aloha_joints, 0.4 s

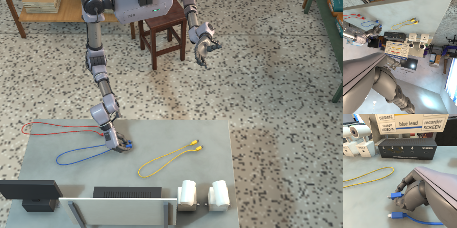R joints 0 7 97 24 -55 35, 508 -240 36, 13 60 -79, 91 -39 -14, 0, tips 14 35 124, 21 55 125, 5 43 71, -11 40 63, -27 38 57. L joints -49 17 134 -35 18 -86, 336 251 335, 86 10 50, -36 82 45, 96, tips 15 12 123, 26 -105 124, 5 -106 125, -16 -106 122, -40 -102 103. Torso joints 529. Base. Camera 1461 -359 1605, -55 20 -81, 33 94 1
[-0.847, 0.293, 2.347, -0.606, 0.307, -1.498, 1.00, 0.015, 0.012, 0.123, 0.026, -0.105, 0.124, 0.005, -0.106, 0.125, -0.016, -0.106, 0.122, -0.040, -0.102, 0.103, -0.005, 0.129, 1.687, 0.418, -0.958, 0.610, 0.00, 0.014, 0.035, 0.124, 0.021, 0.055, 0.125, 0.005, 0.043, 0.071, -0.011, 0.040, 0.063, -0.027, 0.038, 0.057, 0.529, 0.000, 0.000, 0.000]

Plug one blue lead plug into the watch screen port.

[-0.847, 0.293, 2.347, -0.606, 0.307, -1.498, 1.00, 0.015, 0.012, 0.123, 0.026, -0.105, 0.124, 0.005, -0.106, 0.125, -0.016, -0.106, 0.122, -0.040, -0.102, 0.103, -0.001, 0.152, 1.841, 0.402, -1.102, 0.687, 0.00, 0.017, 0.051, 0.118, 0.020, 0.038, 0.118, 0.005, 0.044, 0.066, -0.011, 0.040, 0.058, -0.027, 0.038, 0.053, 0.529, 0.000, 0.000, 0.000]
